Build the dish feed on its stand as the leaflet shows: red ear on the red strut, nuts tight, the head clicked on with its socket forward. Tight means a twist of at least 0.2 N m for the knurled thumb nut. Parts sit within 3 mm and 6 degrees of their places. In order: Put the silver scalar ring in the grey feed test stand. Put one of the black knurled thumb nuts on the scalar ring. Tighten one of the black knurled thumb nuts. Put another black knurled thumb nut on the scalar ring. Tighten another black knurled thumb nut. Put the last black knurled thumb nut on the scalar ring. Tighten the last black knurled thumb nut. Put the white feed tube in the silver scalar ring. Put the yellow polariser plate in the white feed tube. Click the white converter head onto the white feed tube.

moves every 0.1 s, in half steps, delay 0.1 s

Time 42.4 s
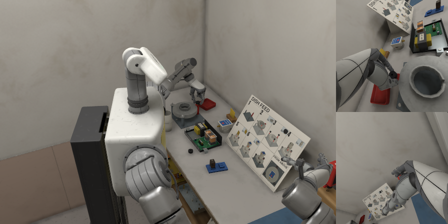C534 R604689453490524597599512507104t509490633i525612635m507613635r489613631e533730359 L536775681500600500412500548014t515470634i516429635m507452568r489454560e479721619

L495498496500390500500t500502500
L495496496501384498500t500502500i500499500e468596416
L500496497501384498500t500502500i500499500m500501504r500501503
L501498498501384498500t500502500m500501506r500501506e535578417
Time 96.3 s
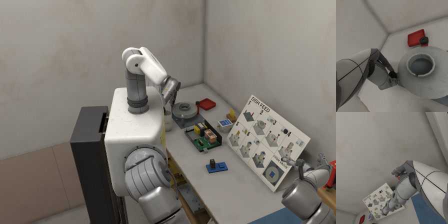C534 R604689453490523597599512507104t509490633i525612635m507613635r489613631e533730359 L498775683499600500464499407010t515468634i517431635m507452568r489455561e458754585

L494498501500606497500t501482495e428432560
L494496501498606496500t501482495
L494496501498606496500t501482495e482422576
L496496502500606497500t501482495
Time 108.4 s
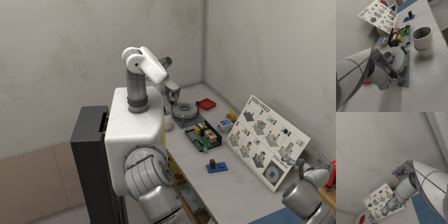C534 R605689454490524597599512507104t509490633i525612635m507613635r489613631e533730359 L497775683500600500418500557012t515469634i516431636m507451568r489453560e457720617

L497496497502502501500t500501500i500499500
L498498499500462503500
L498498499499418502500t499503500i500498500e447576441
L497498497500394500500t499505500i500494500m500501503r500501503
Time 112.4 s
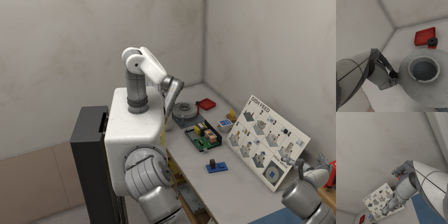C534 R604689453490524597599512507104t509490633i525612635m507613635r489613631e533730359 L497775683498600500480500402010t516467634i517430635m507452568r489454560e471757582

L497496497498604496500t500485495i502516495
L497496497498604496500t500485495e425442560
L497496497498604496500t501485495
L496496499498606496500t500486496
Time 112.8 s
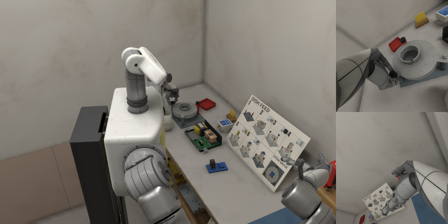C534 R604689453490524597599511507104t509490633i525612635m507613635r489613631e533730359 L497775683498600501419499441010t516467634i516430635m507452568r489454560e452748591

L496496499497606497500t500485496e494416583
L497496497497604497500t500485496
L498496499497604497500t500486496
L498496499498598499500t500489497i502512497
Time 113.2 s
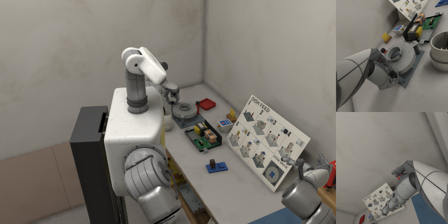C534 R604689453490524597599512507104t509490633i525612635m507613635r489613631e533730359 L497775683499600501401499512010t516468634i516431635m507452568r489454560e449732607

L497494497498570499500t500496499i501504499
L497494497499538502500t500500499i500499500
L497496497499518502500t500501500
L497496497500502500500i500499500
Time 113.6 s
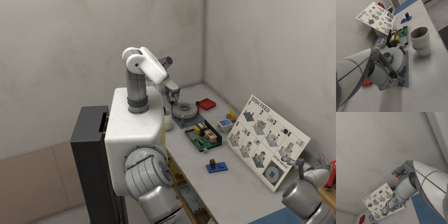C534 R605689454490524597599512507104t509490633i525612635m507613635r489613631e533730359 L497775683500600500420500560012t515469634i516429635m507452568r489454560e458719618

L498498499500462500500t500501500i500499500
L498498499500418500500t500502500i500497500
L497496497500394500500t500503500e440594419
L495496496501388498500t500502500
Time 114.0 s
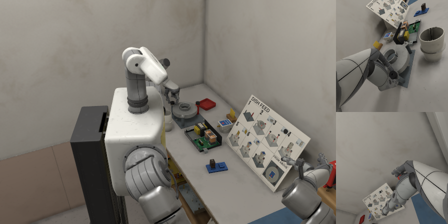C534 R604689454490524597599512507104t509490633i525612635m507613635r489613631e533730359 L497775683499600500404499529015t515471634i516427635m507452568r489454560e453724614

L500498497501388498500t500502500m500501505r500502505
L501498498501388498500i500499500m500502508r500503507e506586414
L501498498501390498500m500502508r500503507
L500498497503390500500t500501500m500500503r500501506e561574426
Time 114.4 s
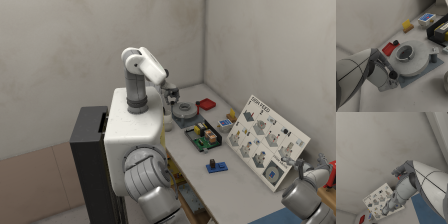C534 R604689453490524597599512507104t509490633i525612635m507613635r489613631e533730359 L497775683500600499412499453017t515473634i516425635m507454574r489456566e447742597

L500498497503390500500m500500502
L501498498502388501500m500500502
L500498500502388501500r500500501
L501498498502388504500m499500502
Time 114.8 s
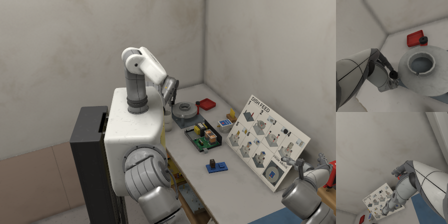C534 R604689453490524597599512507104t509490633i525612635m507613635r489613631e533730359 L497775683501600499470499405018t515474634i516425635m507454577r489457570e462755584

L501498498502388504500m499499502r500500501
L501496498502390504500
L498496499500390503500m500499502
L498496499500390503500
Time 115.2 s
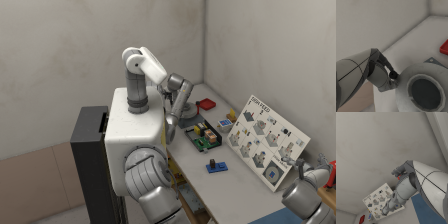C534 R604689453490524597599512507104t509490633i525612635m507613635r489613631e533730359 L497775683502600499537499407019t515474634i516424635m506454579r489457571e486757581

L500496500499388504500t501497500i500504500
L500496500499388504500
L500496500499388504500
L498496499500396503500t501498500i500504500
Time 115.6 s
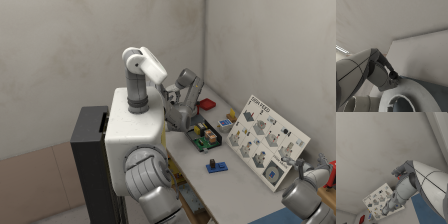C534 R604689453490524597599512507104t509490633i525612635m507613635r489613631e533730359 L497775684501600500595499470015t515471634i517427635m507453580r489457571e505746590

L497494497500438503500t500498501i500504500
L497494497500484503500t500498501i500504500
L498496496499514502500t500500501i500499500
L498496496500530500500t500495498i500506498m500500499r500500499
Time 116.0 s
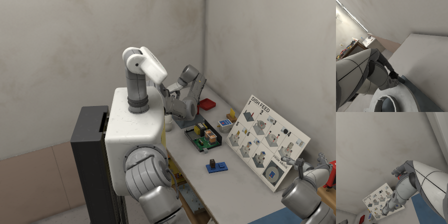C534 R604689454490524597599511507104t509490633i525612635m507613635r489613631e533730359 L497775684500600500600500504013t515471635i517430636m507453580r489457571e512735599

L498498499500562500500t501488496i501512496m500500497r500500497e467556458
L498498499500594500500t501483495i502517495
L497498497500610500500t501485496m500500496r500500497
L497496497501614498500t501485496m500500497r500500497
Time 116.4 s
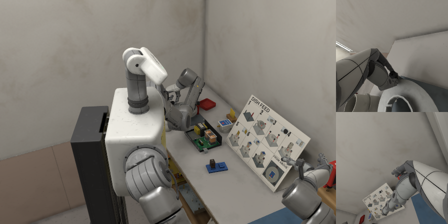C534 R604689453490524597599512507104t509490633i525612635m507613635r489613631e533730359 L497775684499600499590500456010t516468634i516431635m507453578r489457569e506746591

L497496497501614498500t501485496m500500497r500500497e406552454
L498498496501616498500t501485496m500500497r500500497
L497498497500616497500t501485496m500500497r500499497
L497496497500614497500t501486496i503516495m500500497r500499497
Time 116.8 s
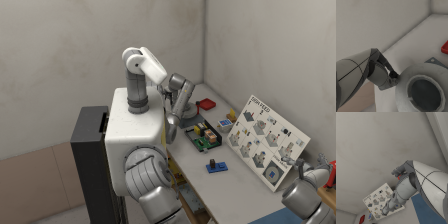C534 R604689453490524597599512507104t509490633i525612635m507613635r489613631e533730359 L497775683499600500539500408010t516468634i516431635m507453574r489457565e487757581

L497496497500614497500t501486496m500500497r500499497
L497498497500614497500t500486496m500500497
L497496497498616496500t500486496m500500497r500499498
L497496497498614496500t500486496m500499498
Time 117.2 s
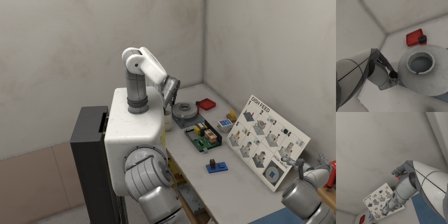C534 R604689453490524597599512507104t509490633i525612635m507613635r489613631e533730359 L497775683498600500451499413010t516468634i517431635m507453570r489455562e464756584

L497498497497614495500t500486496m500499498r500498499e423428569
L497498497497614495500t500486496
L497496497497616497500t500486496e483412587
L497496497497616497500t500486496
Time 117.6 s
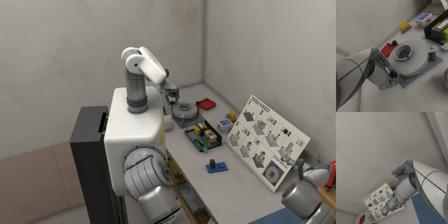C534 R604689453490524597599511507104t509490633i525612635m507613635r489613631e533730359 L497775683499600501403499476010t516468634i517431635m507452568r489453560e447742597

L497496497497614497500t500486496
L497496497497608497500t500489497i502512496
L497496497498576499500t500496499i500504499
L497496497500540500500t500499500i500499500
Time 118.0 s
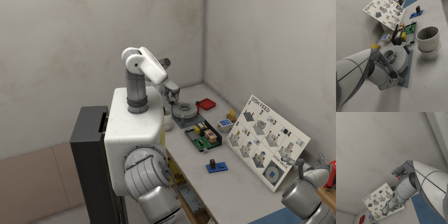C534 R604689453490524597599512507104t509490633i525612635m507613635r489613631e533730359 L498775683500600500414500552011t515469634i517432635m507452568r489453560e453723615

L497496497500518500500t500501500i500499500
L497496497500510500500i501499500
Lt500501500
Lt500503500i500497500
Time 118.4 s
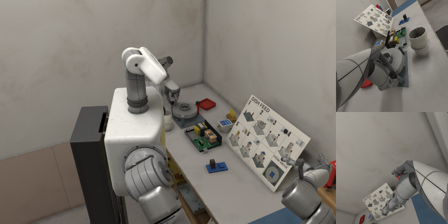C534 R604689453490524597599511507104t509490633i525612635m507613635r489613631e533730359 L497775683501600500422500563014t515470634i517429635m507452568r489453560e458717619

L498496499i500497500
Lm500500501
L498496499500494500500i500498500m500501506r500502505
L498498499500458500500t500501500m500502508r500503507
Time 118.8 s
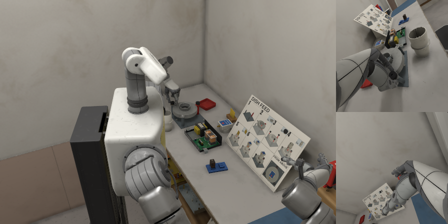C534 R604689453490524597599512507104t509490633i525612635m507613635r489613631e533730359 L497775683500600500422500562018t515473634i517426635m507452568r489453560e459717619

L498500499500418500500i499499500m500502508r500503507e440574440
L495500496500394500500t500501500m500500506r500501506
L495496496501388498500
L498496496501388498500m500500502r500500503e477590411
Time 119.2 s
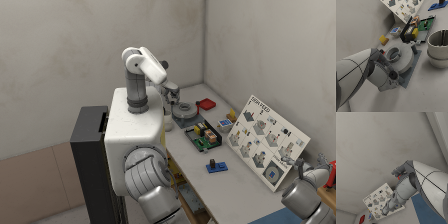C534 R604689453490524597599511507104t509490633i525612635m507613635r489613631e533730359 L497775683499600499401499510018t515474634i516425635m507454578r489457569e449729610

L500498497501390498500m500500502
L501500498503390500500e532582420
L501500498503390500500
L501498498503390500500
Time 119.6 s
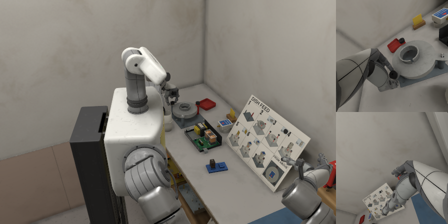C534 R604689453490524597599512507104t509490633i525612635m507613635r489613631e533730359 L497775683500600499417499445018t515474634i516425635m507454580r489457571e448746593

L501498498502390501500e602552449
L500498497502390501500
L500498497500388503500
L501498498502388504500
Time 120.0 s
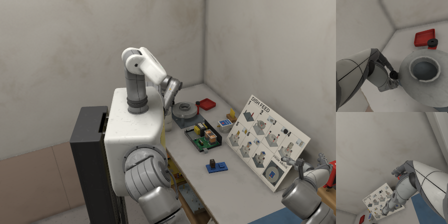C534 R604689453490524597599512507104t509490633i525612635m507613635r489613631e533730359 L497775683502600499489500401018t515474634i516425635m507454580r489457571e467757582

L501498498502390504500
L501498498499390504500
L500496500499390504500t500499500i500501500
L500496500499388504500t501496500i500504500e590446548
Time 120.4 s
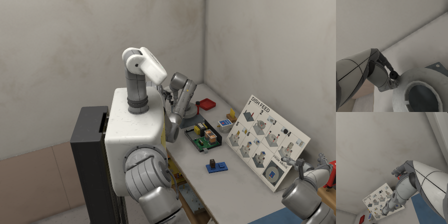C534 R604689453490524597599512507104t509490633i525612635m507613635r489613631e533730359 L497775683502600499563498422018t515474634i516425635m507454580r489457571e490755583

L498498499499388504500
L498496499500390503500t501496500i500504500
L500494497500398503500t500501500i500504500
L500494497499438504500i500504500
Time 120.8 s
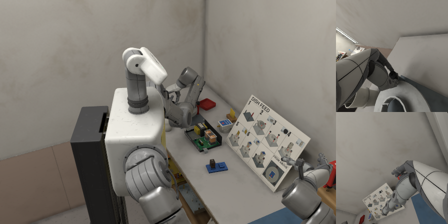C534 R604689453490524597599512507104t509490633i525612635m507613635r489613631e533730359 L497775684501600501599499488013t515470634i516429635m507454580r489457571e507743594

L500496497499484502500i500504500
L498498496500514500500t500496500i500503499
L498496496500530500500t501490498i501509497m500499498r500499498
L500498497500562500500t501486497i502513496m500500496r500500497
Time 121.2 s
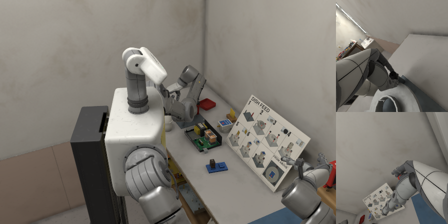C534 R604689453490524597599511507104t509490633i525612635m507613635r489613631e533730359 L497775683500600500600500499012t515471634i516431635m507453580r489457571e510737598

L498498499500594500500t501489497i502511497r500500497
L498496499500610500500t500489497i502513496m500500497r500500497
L497498497500614500500t500488497i502514496m500500497r500500497e414562444
L497498497501614498500t501486496i503516495m500500497r500500497
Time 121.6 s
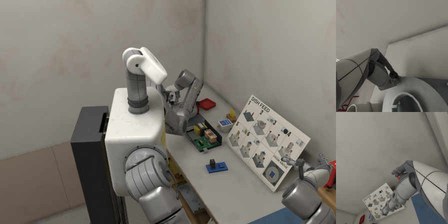C534 R604689453490524597599512507104t509490633i525612635m507613635r489613631e533730359 L497775684500600499579500439010t515468634i516431635m507453576r489456567e501749588

L497496497501614498500t501486496i503516495m500500497r500499497
L497496497500614497500t501485496i503517495m500500497r500499497
L498496499500616497500t501485496m500500497r500499497e379508499
L497498497500616497500t501485496m500500497r500499497
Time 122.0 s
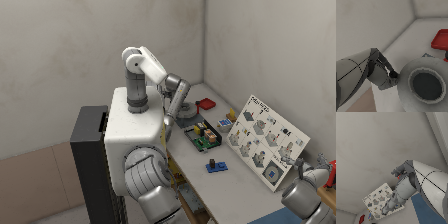C534 R604689453490524597599512507104t509490633i525612635m507613635r489613631e533730359 L497775684498600499510500400010t516468634i517431635m507453572r489455563e481757581

L497496497501616496500t501485496m500499497
L497496497498614496500t501485496r500499498
L497496497498614496500t501486496r500499499e406440557
L497498497498614496500t501486496m500499499
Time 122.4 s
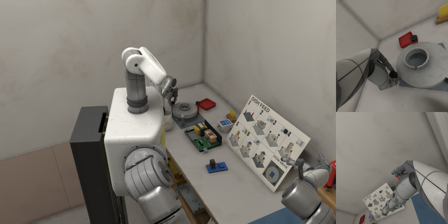C534 R604689453490524597599511507104t509490633i525612635m507613635r489613631e533730359 L497775683498600501434499425010t516468634i517431635m507452568r489454561e456753586

L497498497497614495500t501486496e457420581
L497496497495614496500t501486496
L497498497497614497500t501486496
L497498497497614500500t501485496e547402593
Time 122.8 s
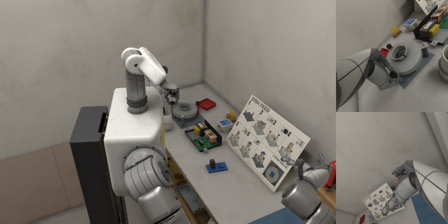C534 R604689453490524597599512507104t509490633i525612635m507613635r489613631e533730359 L498775683499600501400499497011t516468634i517431635m507451568r489454560e446737602

L497498497497608500500t501488497i502512496
L497496497497576500500t500496499i500504499
L496496499498542499500t500499500i500499500
L494496498500518500500t500500499i500499500
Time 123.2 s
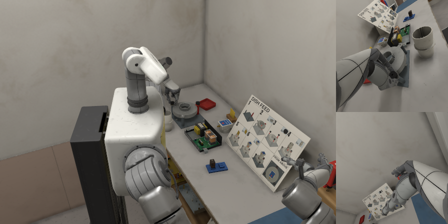C534 R605689454490524597599512507104t509490633i525612635m507613635r489613631e533730359 L498775683500600500416500555011t515469634i517432635m507451568r489454560e456719618

L497496497500502500500t500501500i501499500
L500498497499462502500t500501500
L500498497500418500500t499503500i500498500
L497498497500394500500t500504500i500496500
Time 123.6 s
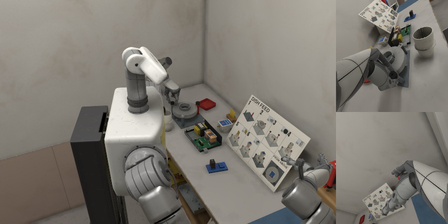C534 R604689453490524597599512507104t509490633i525612635m507613635r489613631e533730359 L497775683500600500416500554014t515470634i517429635m507451568r489454560e456719618

L494498498501388498500e449594411
L498498499503388500500t500501500i500497500m500500501
L501498498503388500500m500501505r500502505e501588413
L501498498503390500500i499499500
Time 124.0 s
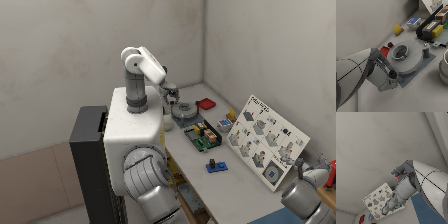C534 R604689453490524597599512507104t509490633i525612635m507613635r489613631e533730359 L497775683499600499404499471019t515474634i517425635m507451568r489454560e445737601

L501498498503390500500m500501506r500501506e554576428
L500496500503390500500m499501505r500501504
L501496498503388500500t500501500m499501505r500501504
L501496498503388503500m500500502r500501504
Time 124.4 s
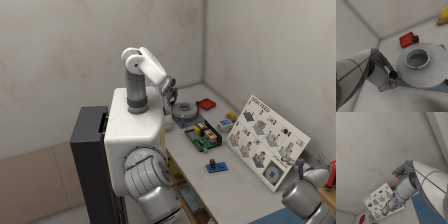C534 R604689453490524597599512507104t509490633i525612635m507613635r489613631e533730359 L497775683500600499452499412019t515473634i516424635m507453576r489456567e454752587

L501498498503388503500m500500502
L500496500502390504500m500500502
L500496500500390503500
L500496500500388503500m500500502
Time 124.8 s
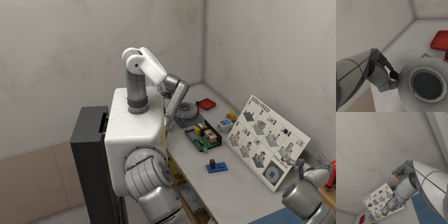C534 R604689453490524597599512507104t509490633i525612635m507613635r489613631e533730359 L497775683501600499528499404019t515474634i516424635m507454578r489457571e477757582

L498498499502388504500t500499500i500501500r500500501
L501496498501390506500t501496500i500505500
L500494500499390504500m500499501
L500496500500388503500i500505500
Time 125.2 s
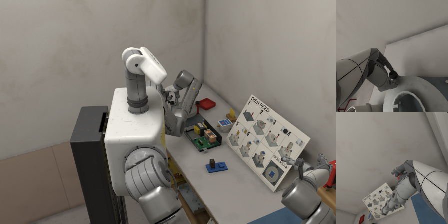C534 R604689453490524597599512507104t509490633i525612635m507613635r489613631e533730359 L497775683501600500587499451016t515472634i517426635m507454580r489457572e498751587

L498496499500396503500t500497501i500505500
L497494497500434503500i500505500
L497494497499472502500t501497501i499500500
Lt500496499i500505499r500500499
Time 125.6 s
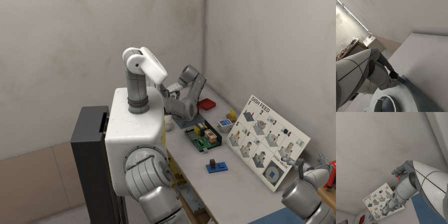C534 R604689454490524597599512507104t509490633i525612635m507613635r489613631e533730359 L497775684500600500600500506013t515470635i517430636m507453580r489457572e510736599

Lt501489497i502511497m500500497r500500497
L498498499t501488496i502514496
L498498499502508501500t500493498i501508498m500500496r500500497
L498496499502524501500t500494498m500500497r500500497
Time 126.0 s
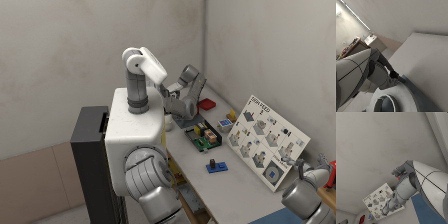C534 R604689453490524597599512507104t509490633i525612635m507613635r489613631e533730359 L497775683500600500600500509011t515469634i516431636m507453578r489457569e511735600

L498496499500548500500t500493498m500500497r500500497
L498498499498576499500t500493498m500500497r500500497
L498498499501594498500t500492498i501509497m500500497r500499497e440570443
L500498497501600498500t501490498i502510497m500500497r500499497
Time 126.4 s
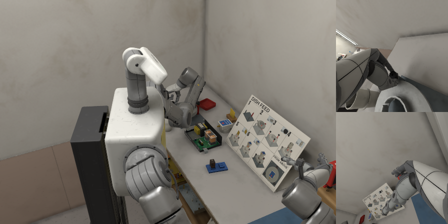C534 R604689453490524597599512507104t509490633i525612635m507613635r489613631e533730359 L497775684500600499595500469011t515469634i516431636m507452574r489457565e507743594

L497498497501600498500t500489497i502512496m500500497r500499497
L497496497501600498500t500487497i502514496m500500497
L498496499501600498500t500486496i502515495m500500497r500499498e408534471
L498496499501600498500t501484496i503517495m500499497
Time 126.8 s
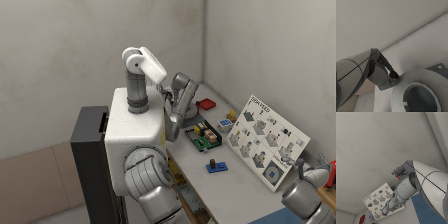C534 R604689453490524597599512507104t509490633i525612635m507613635r489613631e533730359 L497775684499600500551500414011t515469634i516431635m507452570r489455562e491755583

L497496497500600497500t501484495r500498499
L497496497500602497500t501484496
L497496497500602497500t501485495
L497496497498600496500t500485495
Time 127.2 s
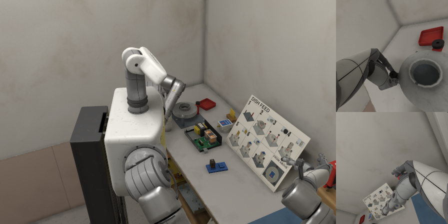C534 R604689453490524597599512507104t509490633i525612635m507613635r489613631e533730359 L497775683498600500482500402011t516468634i517431636m507451568r489453561e471757582

L497496497498600496500t500486495
L497496497498600496500t500486496
L497496497498590496500t500486496
L497496497498570496500t500486496i503518494e466452547
